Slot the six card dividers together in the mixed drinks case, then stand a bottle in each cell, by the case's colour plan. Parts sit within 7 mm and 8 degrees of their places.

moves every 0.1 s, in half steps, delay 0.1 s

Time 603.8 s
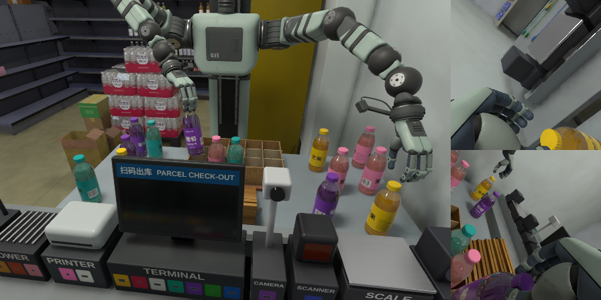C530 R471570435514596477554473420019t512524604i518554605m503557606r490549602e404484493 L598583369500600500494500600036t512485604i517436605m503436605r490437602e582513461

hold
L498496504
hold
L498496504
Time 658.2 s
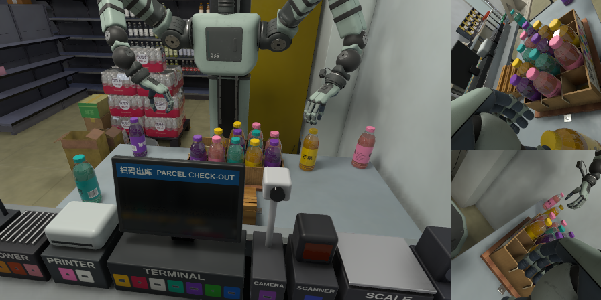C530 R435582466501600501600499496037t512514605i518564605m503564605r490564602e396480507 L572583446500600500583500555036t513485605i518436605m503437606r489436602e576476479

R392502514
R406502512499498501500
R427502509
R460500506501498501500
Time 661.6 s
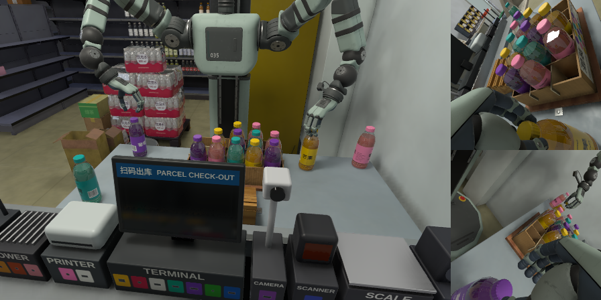C530 R413583468500600501600500498037t512514605i518564605m503564605r490564602e392481512 L573594446500600500583500556019t514476605i518446605m503443606r489451603e580485473

L501486501497502500500
L499468501496504501500t500486496i499508498m500507498
L497446503496508501500t500484495i499509497
L494432505494514502500t500483495m500508497
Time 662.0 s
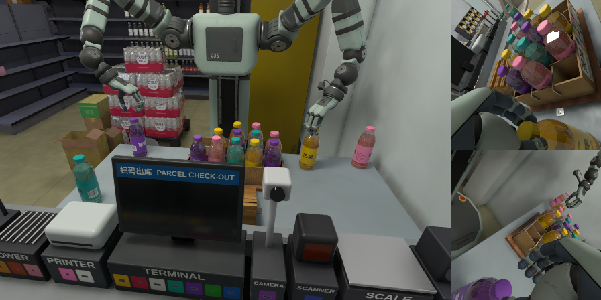C530 R414583468500600501600500498037t512514605i518564605m503564605r490564602e392481512 L573591446500600498584501554019t514476604i518445605m503443606r489451603e579481476

L491422508490520504500
L485426510486526505500
L479436513484528506500
L474450515484530506500
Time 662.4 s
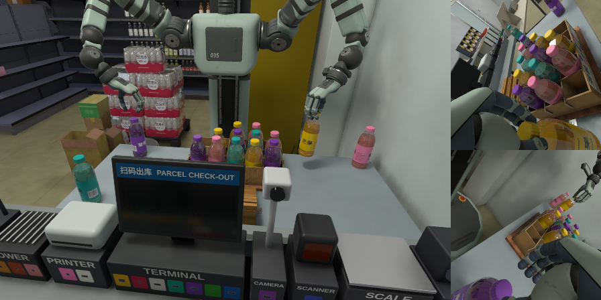C530 R413583468500600501600500498037t512514605i518564605m503564605r490564602e392481512 L571578447497600492590506543019t514476605i517446605m503443606r489451603e577474482

L466460516484530506500
L456470520484530506500
L449480524483530505500
L443488529484530506500
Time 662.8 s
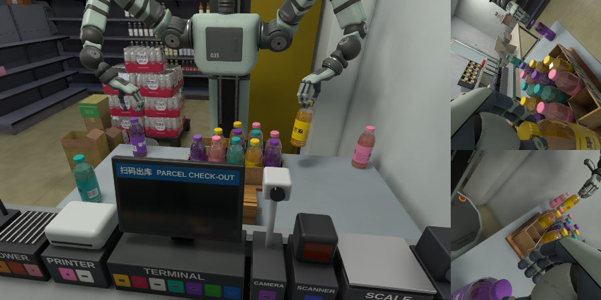C530 R414583468500600501600500498037t512514605i518564605m503564605r490564602e392481512 L563569450489597480597514518019t514476605i517446605m503443606r489451603e574469486

L439494530484530506500
L443498526484528506500
L453502523486526505500
L469502517490520504500
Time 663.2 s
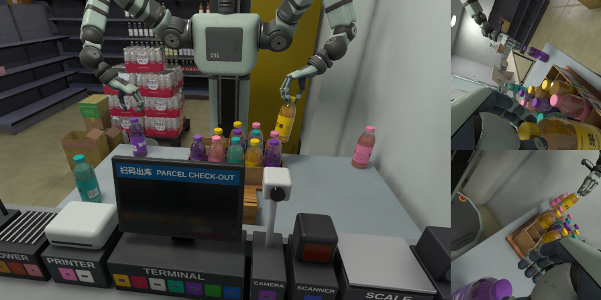C530 R413583468500600501600500498037t512514605i518564605m503564605r490564602e392481512 L550569455481594472598518495019t514476605i517446605m503443606r489451603e571469485

L484500512493514504500t499483494
L493498507
L498496504499502501500
hold
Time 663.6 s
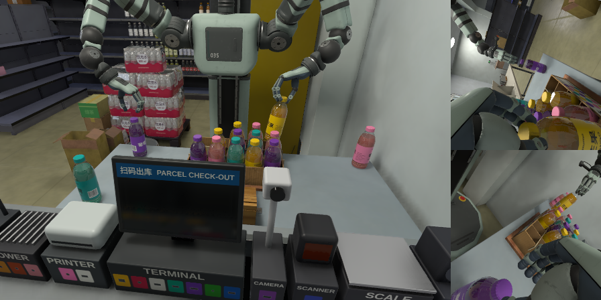C530 R413583468500600501600500498037t512514605i518564605m503564605r490564602e392481512 L547570457477593470597520486019t513476604i517446605m503443606r489451603e571470483

hold
hold
R501512501 L499508499
R501526501t500504500i499498500m500498500r500499500 L495520494
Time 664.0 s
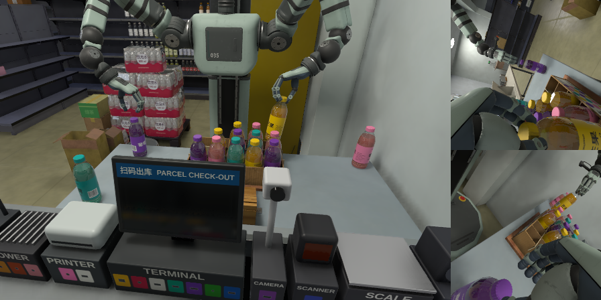C530 R413583468500600501600500498037t512514605i518564605m503564605r490564602e392481512 L547570457477593470597519486019t513476604i517446605m503443606r489451603e571470484

R501540501t500507500i499495500m500495500r500496500 L494522490
R501546501497502500500 L495514491
R500538503t500506500i500495500m500495500r500496500 L501506501
R498524504t500505500i500495500m500495500r500496500 L511502512t499484495m501509497
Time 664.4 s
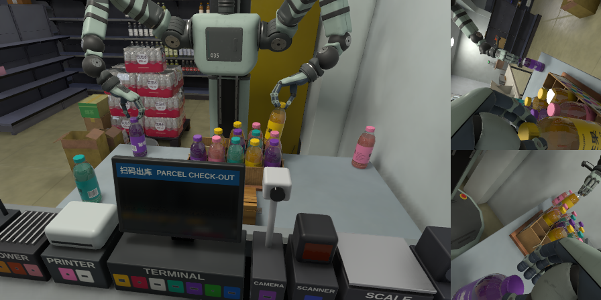C530 R414592468501600500600499498027t512520605i517560605m503560605r490561602e390487507 L545575454477593471597520486019t513476604i517446605m503443606r489451603e572474479

R500510503t500505500i500495500m500495500r500496500 L517500517e506506495
Rt500499500i500495500m501500500r500496500 L516502515e505508493
Rt500499500i500495500r500496500 L505508506e505512490
Rt500505498i500499499m500498499r500494500 L497514500e505516488
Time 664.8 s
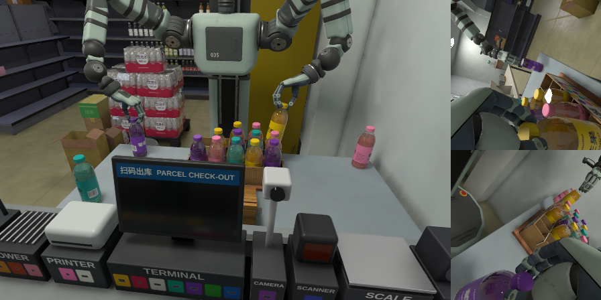C530 R414594468500600500600499498022t512522605i517555606m503558605r490556602e390488506 L548576457477593470597520486019t513476604i517446605m503443606r489451603e573476478

Rt501513497i500496499m500495499 L496510498e502512490
Rt502518494i500493497m500494498 Le501504499
Rt501513497i500493498
Rt501513496i500492497
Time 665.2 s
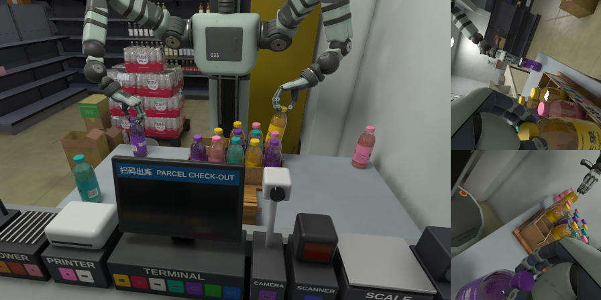C530 R414594468501600500600499498019t513525604i518555605m503558605r490551602e390488506 L548579456477593470597520486019t513476605i517446605m503443606r489451603e574477477

Rt500511497i499493498
hold
R501494501 L497496500503500497500
R501486501500498500500t500512497 L492500500509500492500
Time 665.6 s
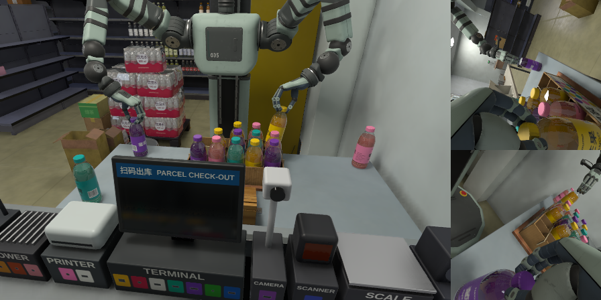C530 R414594468500600500600499498019t513525604i517555605m503558605r490551602e390488506 L547578456477593471597520486019t513476605i517446605m503443606r489451603e573477477

R504474502 L486506496515500487500
R507458502496498498500t501514496i500492498m500494498e503480521 L481512493524500482500
R514446504495496497500t501516495i500491498m500493498e504474531 L476516492528500478500
R521436503495494497500e508470530 L475516490530500476500
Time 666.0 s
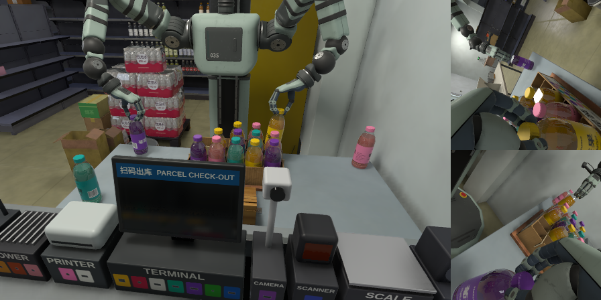C530 R414590468501600499600499499019t513525605i517555605m503558605r490551602e391485508 L545581455485597481598513488019t513476604i517446605m503443606r489451603e565476475

R531434502493492498500t501517495i499490497m501492498r500499500 L481524493525500480500
R543434500490492495500 L489538497515500487500
R555442499490492495500 L497544500506500495500
R568452498490492495500 L501536501
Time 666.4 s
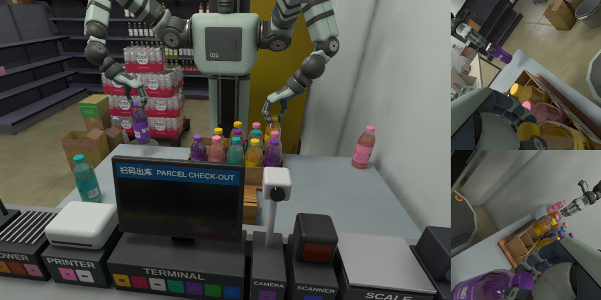C530 R420578468504600494600497504018t513525605i517554605m503558606r490550602e393478515 L540587454499600499599501489019t512476605i517446605m503443606r489451603e554479470

R575462497490492495500 L501526501t500491498i500504499m500504499
R578472497492492494500 L501512501t501500500i500499500m500500501
R581480498492494494500 Lt500501500m500499500r500499500
R584486498493494495500 Li500499500
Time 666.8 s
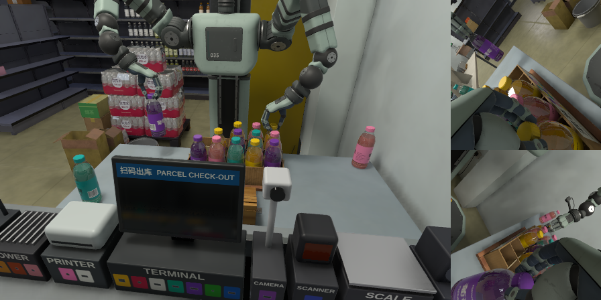C530 R435570467508599488599494510018t513525605i517554605m504558606r490550602e396474517 L540593453499600499599500489020t513477605i518446605m503443606r489451603e555484466

R587488495493494495500 Li500499500m500499500r500498500
R587492495493494495500 L501500501t500500499i500498500m500498500r500498500
R585494496493496495500 L501488501t500504500i500495500m500495500r500494500
R584494498495496497500 L500466503t500508499i500492500m500493499r500491500
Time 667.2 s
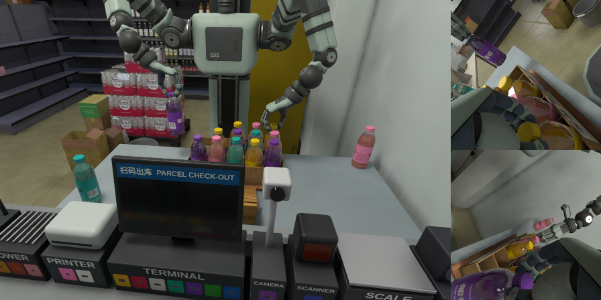C530 R453569465511598484599492515018t513525605i517554605m504558606r490550602e400473511 L540593453500600499599500489023t513479605i518444605m503442606r489449603e555484466

R582494496493494495500 L505446503500496500500t499508499i500494500m500496499r500488500
R584496498493494495500 L518436502500488500500t500504500
R581498498492494494500 L533448500500478500500t500500501
R574500499490494495500 L545474500500470500500t500498500
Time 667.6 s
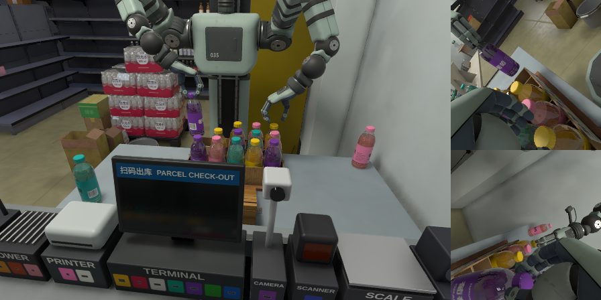C530 R473569464514597480598490519018t513525605i517554605m504558606r490550602e410473499 L543582453500600499600500495037t512487604i518437605m503436605r489437603e556474474

R564500497490494495500 L551492500500464500500
R552500499493494495500e524512470 L554500500500462500500
R540498499493494495500e517514477 L554500500500460500500
R525498501495496497500 L555500499500460500500
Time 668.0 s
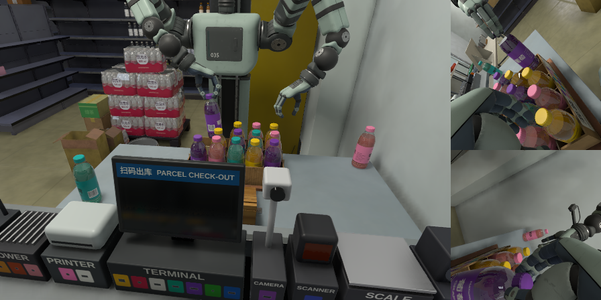C530 R486570463518595476596488524018t513525605i517554605m504558606r490550602e416475493 L554581453500600499598500521035t513485604i518437605m503436605r489436603e565473477

R514496501496498498500t500516494i500491497m500492496 L555500499500462500500
R505496503 L557500500500462500500
L555500499500460500500
R497496503499500499500 L554500500500460500500
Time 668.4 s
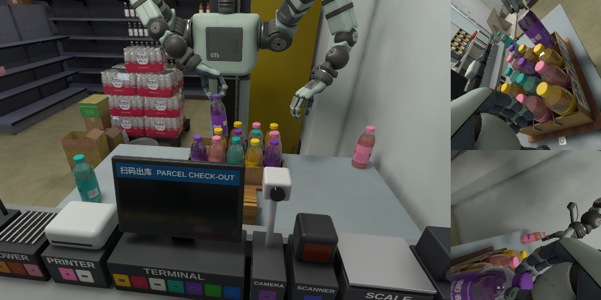C530 R489570462519595474596488526018t513525604i518554605m503557606r490550602e418475492 L566581452500600499588501548035t513485604i518437605m503436605r489436603e573473481

L554500500499460499500
L552500499500462497500
L555500499501462499500
R500496503 L555500499500462500500
